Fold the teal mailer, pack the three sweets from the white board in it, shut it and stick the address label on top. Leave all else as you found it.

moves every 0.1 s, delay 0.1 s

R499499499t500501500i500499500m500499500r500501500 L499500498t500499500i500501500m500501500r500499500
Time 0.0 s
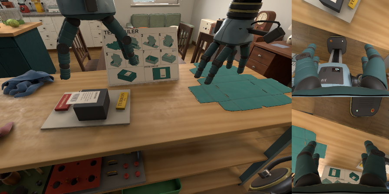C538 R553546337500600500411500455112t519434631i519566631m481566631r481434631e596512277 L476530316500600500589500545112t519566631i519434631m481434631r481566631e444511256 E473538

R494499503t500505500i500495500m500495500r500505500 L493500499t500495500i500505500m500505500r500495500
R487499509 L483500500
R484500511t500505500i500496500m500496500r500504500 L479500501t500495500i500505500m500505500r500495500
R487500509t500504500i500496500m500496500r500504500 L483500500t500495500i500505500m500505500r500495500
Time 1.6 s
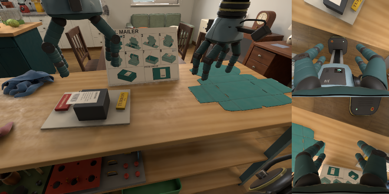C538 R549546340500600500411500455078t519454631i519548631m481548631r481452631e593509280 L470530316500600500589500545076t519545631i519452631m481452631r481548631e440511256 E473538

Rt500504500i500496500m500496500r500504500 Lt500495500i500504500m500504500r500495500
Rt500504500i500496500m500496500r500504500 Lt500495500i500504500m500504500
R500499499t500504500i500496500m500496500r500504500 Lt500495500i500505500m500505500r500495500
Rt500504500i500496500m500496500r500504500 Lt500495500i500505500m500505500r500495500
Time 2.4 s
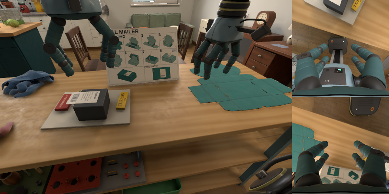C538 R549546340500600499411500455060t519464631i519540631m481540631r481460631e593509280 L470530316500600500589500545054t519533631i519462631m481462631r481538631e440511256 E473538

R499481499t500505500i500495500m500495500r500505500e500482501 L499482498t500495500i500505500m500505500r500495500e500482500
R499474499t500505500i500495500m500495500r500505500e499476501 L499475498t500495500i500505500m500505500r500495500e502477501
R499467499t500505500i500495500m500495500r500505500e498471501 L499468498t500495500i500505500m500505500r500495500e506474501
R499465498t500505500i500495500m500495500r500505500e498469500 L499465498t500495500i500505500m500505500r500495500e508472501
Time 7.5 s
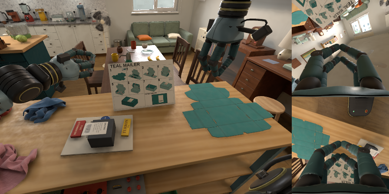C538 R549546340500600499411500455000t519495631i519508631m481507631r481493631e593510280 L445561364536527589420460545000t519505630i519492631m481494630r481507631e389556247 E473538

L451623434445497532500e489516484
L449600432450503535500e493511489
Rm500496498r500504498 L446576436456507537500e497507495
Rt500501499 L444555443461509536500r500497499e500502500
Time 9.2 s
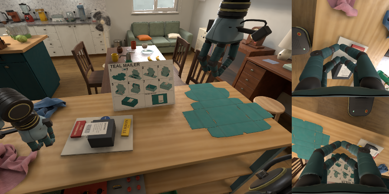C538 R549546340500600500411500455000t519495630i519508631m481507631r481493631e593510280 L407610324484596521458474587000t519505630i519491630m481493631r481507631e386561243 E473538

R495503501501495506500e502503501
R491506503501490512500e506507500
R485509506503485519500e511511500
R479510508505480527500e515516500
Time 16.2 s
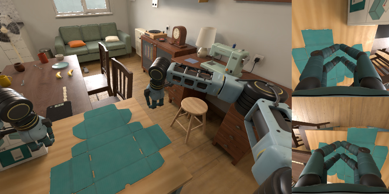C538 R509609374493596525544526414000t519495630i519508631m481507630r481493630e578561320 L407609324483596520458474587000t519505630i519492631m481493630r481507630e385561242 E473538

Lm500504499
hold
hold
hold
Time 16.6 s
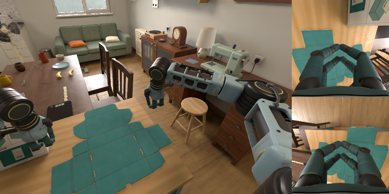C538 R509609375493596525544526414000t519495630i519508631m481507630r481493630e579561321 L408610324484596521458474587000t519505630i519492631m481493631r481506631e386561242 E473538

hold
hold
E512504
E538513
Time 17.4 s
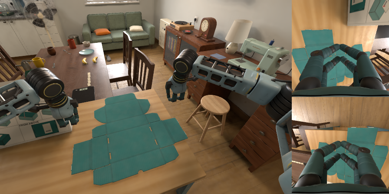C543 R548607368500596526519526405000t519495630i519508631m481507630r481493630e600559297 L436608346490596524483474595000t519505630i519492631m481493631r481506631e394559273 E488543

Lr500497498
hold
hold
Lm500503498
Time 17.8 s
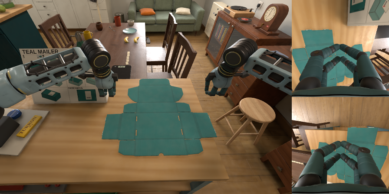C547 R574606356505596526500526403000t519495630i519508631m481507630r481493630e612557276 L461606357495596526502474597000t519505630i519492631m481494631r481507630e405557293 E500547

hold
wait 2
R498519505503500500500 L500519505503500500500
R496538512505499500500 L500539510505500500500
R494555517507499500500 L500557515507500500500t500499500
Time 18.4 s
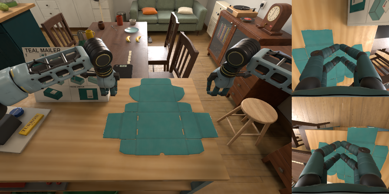C547 R575608356505596527500527404000t519495630i519508631m481507630r481493630e612559276 L461608358495596527502473596000t519505630i519492631m481493630r481507630e405559294 E500547

R494562520508498499500 L500563517508500500500i500503499
R494565518508498499500 L500565516509500500500
R495565515508499500500 L500564513508500500500t500498499
R495560509506499500500 L501558508
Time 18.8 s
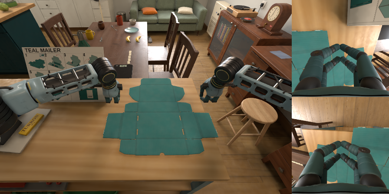C547 R573627362506594534502533406000t519495630i519508631m481507630r481493630e608566278 L462628363494594534502466594000t519505631i519492631m481493630r481507630e408568294 E500547

R495552504 L503550503
R494543501 L504541500
R495534499 L505533499
R496522499e492507506 L503522499
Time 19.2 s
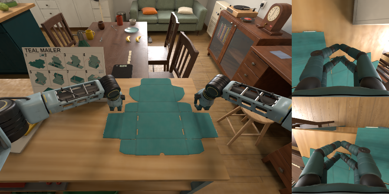C547 R572642364505593537502537407000t519495630i519508631m481507630r481493630e606571280 L462642365494593537502463593000t519505630i519492631m481493630r481507630e410573294 E500547

hold
hold
Rm500497499
R499501499
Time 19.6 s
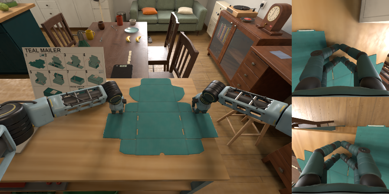C547 R571647365505593538502537407000t519495630i519508631m481506630r481493630e605573281 L463647365495593537502463593000t519505630i519492631m481494629r481507630e412575294 E500547

L500501499
L501501499
R497501499 L503501499
R495501500 L505501499
R493501500 L507501499
R493501500 L508501499r500497499
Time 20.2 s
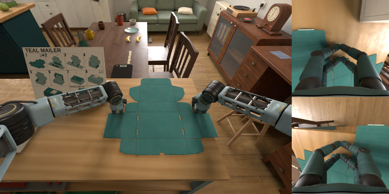C547 R571647365505592538502538407000t519495630i519508631m481505630r481493630e605573281 L464647365495593537502463593000t519505630i519492630m481495629r481507630e412576294 E500547

R494501499 Lm500501500
R494501499m500499499 L504501500
R486500501 L495501501e498497500
R476500503m500499500 L484500503500501499500e491495497
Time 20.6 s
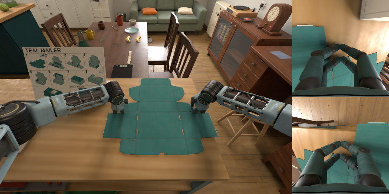C547 R570647365506592538502538407000t519495630i519508631m481505629r481492630e604573282 L465647365494593537502463593000t519505630i519492630m481495629r481508631e413576295 E500547

R464500505m500499500 L472500505
R456500506 L464500506
R454500505r500503499 L462500506
R457500504t500501500i500498499m500499500 L465500505
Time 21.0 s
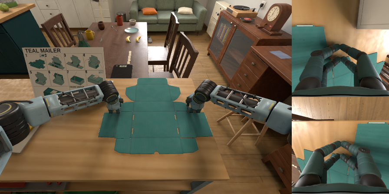C547 R562647366506593537502537407000t519495630i519508631m481505629r481492630e600574285 L457647367495593537503463593000t519505630i519492631m481495629r481508631e409574293 E500547

R469500503t500494501i500504500m500507501r500496500 L472501504
R482499502t500480501i500517501m500519502r500483501 L480501502
R492493499t500473501i500525501m500527502r500475501 L487501501
R495486496499500501500t500477500i500525501m500527502 L490501500
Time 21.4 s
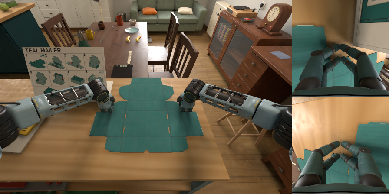C547 R553647368506592538502537407007t519488631i519511630m481508629r481488631e594575289 L448647368495593537503463593000t519505630i519492630m481495629r481508631e404574291 E500547

R485478492496500502500t500488499i500522500m500525501
R469471491493500505500i500515499m500520500r500495499 Lr500497498
R449471491489500508500i500503499m500510499 Li500502499
R436477491485500510500t500501500i500497500m500499500
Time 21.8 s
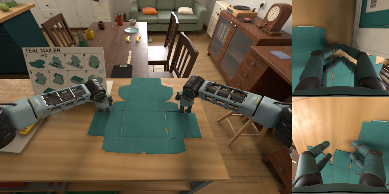C547 R548642366504594535501535406054t519467631i519537631m481536631r481468632e594573289 L446647368495593537503463593000t519505630i519493630m481495629r481508631e403574290 E500547

R429484491482500511500i500495500m500494500
R426490490482499512500
R426499487482498512500t500501500i500497500m500495500r500501500
R429509484484498512500e445506513
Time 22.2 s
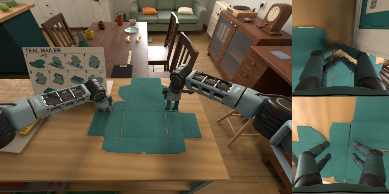C547 R525636363491598516498516401050t519467631i519534631m481534631r481467631e578573297 L446647368495593537502463593000t519505630i519492630m481495629r481508630e403574290 E500547

R438519484487498510500e449510507
R450525486490499508500
R466531490494499505500 Lt500499499
R480534494
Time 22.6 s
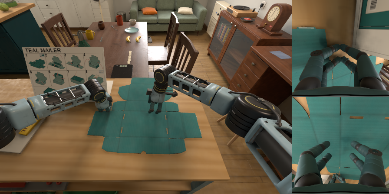C547 R508640359482598503499503400048t519468631i519532631m481532631r481468631e566575299 L446647368495593537502463593000t519505630i519492630m481495629r481508630e403574290 E500547

R491526497
hold
R499513498
Ri500501502
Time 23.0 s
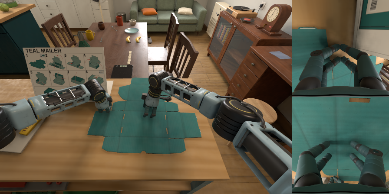C547 R503646359480598501500500400048t519467630i519531630m481532631r481468631e559578299 L445647369495593538502462593000t519506630i519492630m481495629r481508630e403574291 E500547

Rt500501501
Lt500498500
Rt500501501
L503502502
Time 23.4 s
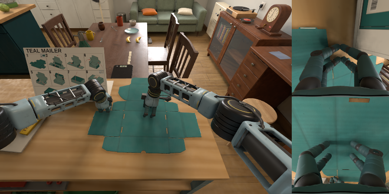C547 R503646360481598501500501400048t519467630i519532630m481532631r481468631e558578300 L445647369495593537502463593000t519506630i519492630m481495629r481508630e404574291 E500547

Rt500501501i500501503 L506503502500501501500t500498499
L509504503500502501500
L510504503500503501500
Rt499502501i500502503
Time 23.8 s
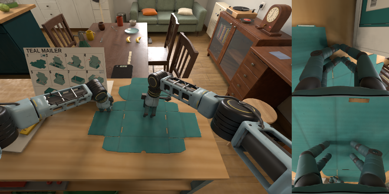C547 R503646360482598500500500400048t519467631i519531630m481532631r481468631e558578300 L447648370495592538504462593000t519505630i519492630m481496629r481508630e405574292 E500547

L507503502
L508497502m500499500
L509490502
Ri500503502 L513480501
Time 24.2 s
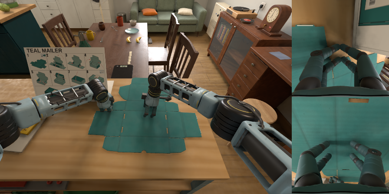C547 R504646360482598500500500400048t518468631i519531631m481532631r481468631e559578300 L448647370495592538505463593000t519505630i519492630m481495629r481508630e406574292 E500547

Rt500502501 L518471500
Ri500502502 L526466499m500502500r500497499
L535467500
L544474500
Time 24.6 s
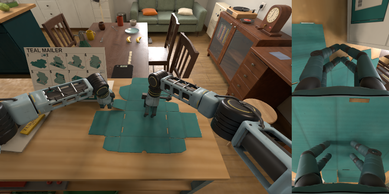C547 R504646360482598500500500400048t519468632i519532631m481532631r481468631e559578300 L451639370494592538505462592000t519505630i519492630m481495628r481508630e406571293 E500547

Rt499502500i500503502 L550484501m500499501
L551499502i500503499m500497502
Ri500505502 L549512502m500495503e533503515
Ri500506502 L543526503r500495499
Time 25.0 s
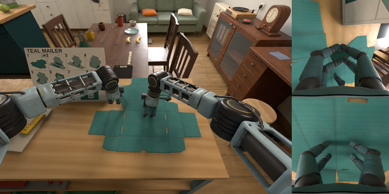C547 R503646360481598500500500400047t518466632i519529631m481532631r481468631e558578301 L466631370497592539505461592000t519505630i519492630m481500626r481511630e412569299 E500547

Rt500504499i500507502 L536537503
Rt500505499i500508502 L527546503
Ri500509502 L518549504r500495499
Ri500508502 L516533501
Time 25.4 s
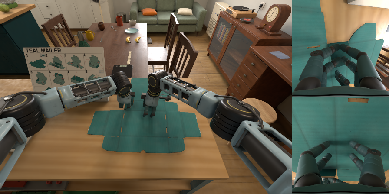C547 R503646359481598499500499400046t518470630i519532631m481532631r481468631e558577299 L476642369496593537505463593000t519505630i519492630m481495629r481509630e422573299 E500547

L511520498
Rt500500501 L505500496t500498499r500497499
L502483494499500500500
L498467485496500500500
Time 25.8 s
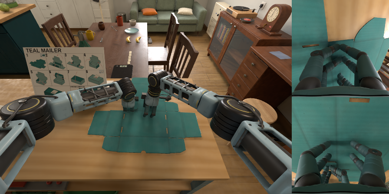C547 R503646359481598500500500400046t518470631i519532631m481532631r481468631e558578300 L478644368495593538505463593000t519505630i519492630m481495628r481509631e424575300 E500547

R499511498t500500501 L493456473491500500500
R498502498 L488455458485499500500
R493492497t501499501 L485461447481496499500m500501500r500497499
R480494493500502502500 L491476442482483498500
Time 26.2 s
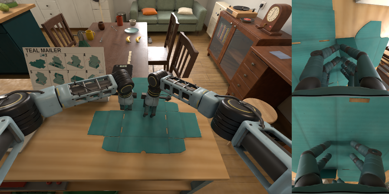C547 R503645359481598500500500400047t518469631i519533632m481532631r481468631e558577299 L475631357496596527504473596000t519505630i519492630m481494629r481508630e416569298 E500547

R468499488501503502500t500499500 L498489440486468496500e487498495
R470508488i500498499 L506499440490456496500r500497499e494504496
R479515491501502501500i500496498 L510505441493450496500m500502499
R489515495i500495498 L512508442494447496500
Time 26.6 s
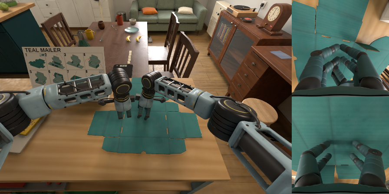C547 R495645356480598500498500400051t519469631i519536632m481532631r481468631e556578298 L475629341493599514473485595000t519505630i519492630m481493630r481507630e412569296 E500547

L512509444494446495500
Ri500497500 L510510445494446495500
Ri500497501 L509510446494446495500r500497499
Rt500504500i500494501m500494500r500506500 L509510445494446495500m500503499
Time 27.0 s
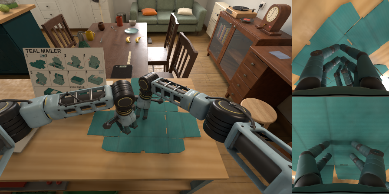C547 R493646357481598502497501400051t519467631i519534630m481532631r481468631e552578299 L479632322493600504421492561000t519505630i519492630m481494629r481507630e410575295 E500547

Rt500509499i500486499m500486498r500514497 L509510446494447495500t500497499e494518490
Rt500513498i500480497m500481496r500519495 L512515448495454496500i500504499
Rt499512498i500483498m500488497r500511497 L516520453496463496500
Rt499507500i500488500m500499500r500501500 L519528461497476497500
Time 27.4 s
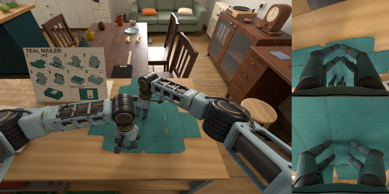C547 R493646357481598501497501400038t519473629i519526628m481517628r481483628e552578299 L483636306498600497401498515000t519505630i519492631m481494630r481507630e409581292 E500547

Rt499501501i500497501m500507502r500493502 L521533470
Rt500499501i500501502m500509502r500491502 L516535482r500496499
Rt500498502i500503502m500508502r500492502 L509533493499498500500
Ri500504502m500506501r500494501 L503523499
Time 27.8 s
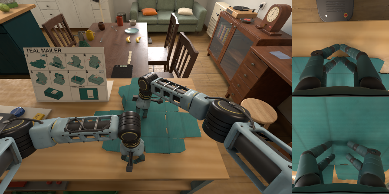C547 R493646357481598502497501400035t519473629i519524628m481523630r481477629e552578299 L488645298499600495400500504000t519505630i519492631m481494630r481507630e412586291 E500547

Rt500497502m500505501r500495501 Lt500498499i500503498
Ri500505502
R500512500t500496501m500503500r500497500 L500507501
Ri500506502r500498500 Lr500498500
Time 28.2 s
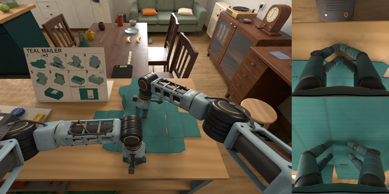C547 R493647357481598502497502400035t519473630i519524628m481528631r481472631e552578300 L488648299499600496400499503000t519505630i519492630m481494629r481506630e413588291 E500547

hold
Rm500501500r500499500
L500506504m500502500
Ri500507503 L500505508
L500504512r500498500
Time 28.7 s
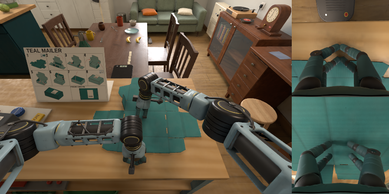C547 R493647357481598502497501400035t519473629i519524628m481530631r481470630e552578300 L488648299499600496400499503000t519505630i519492630m481494629r481506630e414588291 E500547

L501504514
L500503512r500499500
L500502510m500501500
L500497510
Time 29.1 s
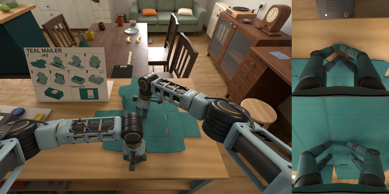C547 R493646357481598502497502400035t519471629i519522628m481530631r481470630e552579300 L489648301499600495400499503000t519505630i519492630m481494629r481506630e414588292 E500547

Rm500501500r500499500 L500489511
L500479514
L500470517m500500499
L500466524
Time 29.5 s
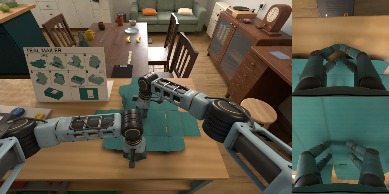C547 R493646357481598502497502400035t519469630i519520628m481530631r481470630e552578300 L489644302499600494400499503000t519505630i519492630m481494630r481507630e414587292 E500547

L501465531r500498499
L501470539
L502477546m500501500r500495498
L502491550502500500500m500501500
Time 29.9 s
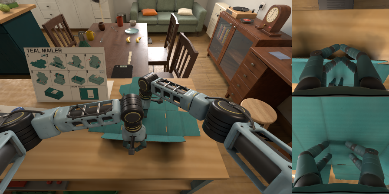C547 R493647358481598503497503400038t519465630i519519628m481530631r481469630e552579300 L489632311499600494400499503000t519505630i519492630m481495628r481509630e416581296 E500547

L501504551503500500500m500501501
L499518548503500500500
L498529542502501500500
L497536533
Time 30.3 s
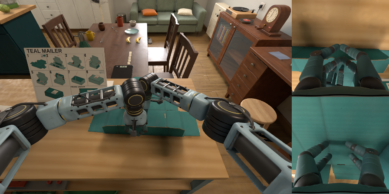C547 R492647358480598503497503400038t519465630i519519628m481530631r481469630e552579300 L490631324499600498400499503000t519505630i519492630m481496627r481509630e418579298 E500547

L499526526
L500513514
L500503505
L500488493e494493501
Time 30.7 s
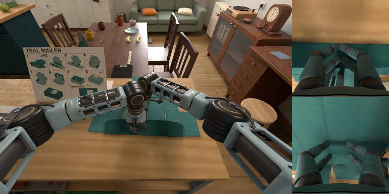C547 R493646357481598503497502400038t519467630i519521628m481531631r481469630e552578300 L490639330499600498400499503000t519505630i519492630m481494629r481507630e422581297 E500547

L497475483i500503499
L487468473502500500500t500501500i500501500m500500501r500499500
L474469468505500500500t500505501i500497501m500496501r500503501
L456475467508500500500t500508501i500495501m500494501r500505501
